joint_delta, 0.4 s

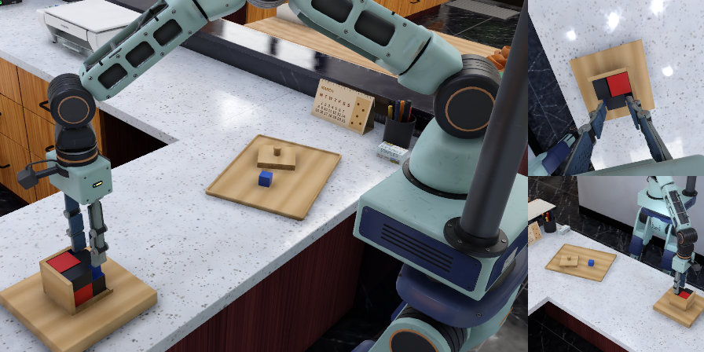R joints -28 61 28 73 -31 54 -29, 470 421 121, 0 -1 -100, 100 1 0, 46. Torso joints 412. Base. Camera -278 881 793, 53 -67 -52, -75 -65 7

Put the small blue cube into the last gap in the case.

R579428503631496444523500 B500500500
